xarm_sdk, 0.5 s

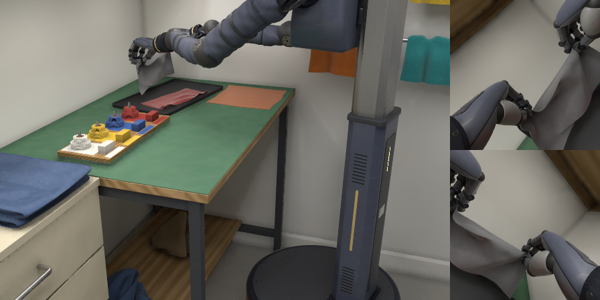R 810 -161 157, 57 6 -82, 79 21 57, 0, tips 16 52 119, 22 61 126, 3 55 124, -12 51 122, -27 53 110. L 789 26 154, 57 6 -82, -82 15 -55, 0, tips 15 -39 126, 22 -52 126, 4 -49 127, -13 -47 122, -28 -49 109. Base. Camera -579 1457 596, 52 -76 -38, -83 -56 0
right.set_servo_cartesian([809.8, -161.0, 157.1, 145.0, 4.0, 102.0])
right.set_gripper_position(0)
right.move_thumb(16.4, 52.1, 118.8)
right.move_index(22.3, 61.2, 126.2)
right.move_middle(3.1, 54.8, 124.2)
right.move_ring(-12.4, 51.2, 121.8)
right.move_little(-27.4, 53.3, 109.5)
left.set_servo_cartesian([788.7, 25.9, 154.1, -146.1, 8.0, -95.3])
left.set_gripper_position(0)
left.move_thumb(15.0, -39.2, 125.5)
left.move_index(21.7, -51.8, 126.1)
left.move_middle(4.2, -48.5, 126.5)
left.move_ring(-12.8, -47.3, 122.0)
left.move_little(-27.9, -49.3, 108.7)
base.move(0.0, 0.0, 0.0)

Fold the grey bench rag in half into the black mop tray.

right.set_servo_cartesian([820.6, -159.9, 125.5, 143.9, 4.0, 101.9])
right.move_thumb(20.5, 77.1, 102.2)
right.move_index(19.4, 34.4, 114.2)
right.move_middle(4.7, 45.3, 119.2)
right.move_ring(-12.4, 51.1, 121.8)
right.move_little(-27.2, 53.8, 109.5)
left.set_servo_cartesian([799.5, 26.5, 124.1, -144.6, 8.2, -95.1])
left.move_thumb(16.7, -58.0, 118.7)
left.move_index(20.2, -41.3, 122.2)
left.move_middle(4.6, -42.7, 123.4)
left.move_ring(-12.7, -47.3, 122.0)
left.move_little(-27.7, -49.1, 108.7)
